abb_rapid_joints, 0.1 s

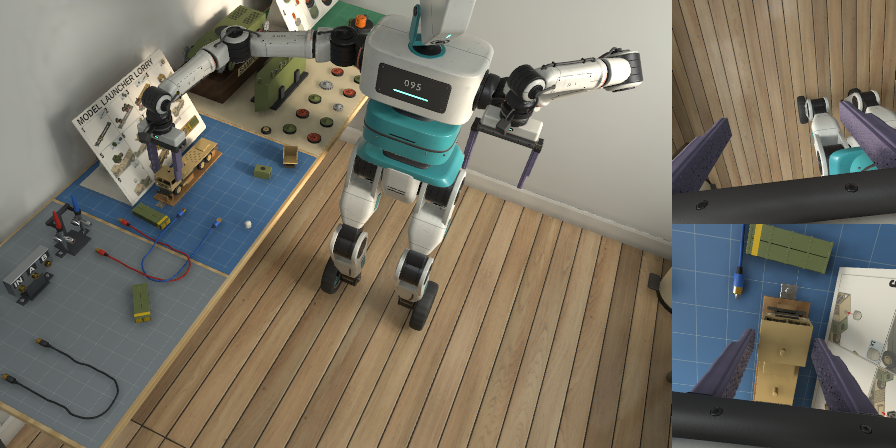R joints 78 70 -85 60 -90 82 -10, 460 -601 878, 0 0 -100, -1 -100 0, 67. L joints -12 130 40 111 135 -95 42, 339 281 1184, 0 0 -100, 0 -100 0, 128. Torso joints 377. Base. Camera 1553 310 2191, -64 -22 -74, -41 91 9
T_ROB_R: MoveAbsJ [78.2,70.2,-85.4,59.6,-90.1,82.2,-9.9], vmax, fine, tool0;
T_ROB_R: g_MoveTo 67.3;
T_ROB_L: MoveAbsJ [-11.7,130.2,40.4,111.0,135.3,-94.6,41.9], vmax, fine, tool0;
T_ROB_L: g_MoveTo 128.0;
Set_torso [376.7];
Set_base [0.0,0.0,0.0];

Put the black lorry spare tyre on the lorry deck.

T_ROB_R: MoveAbsJ [80.7,73.0,-84.4,64.7,-91.1,85.7,-8.1], vmax, fine, tool0;
T_ROB_R: g_MoveTo 49.3;
Set_base [0.2,0.0,0.0];
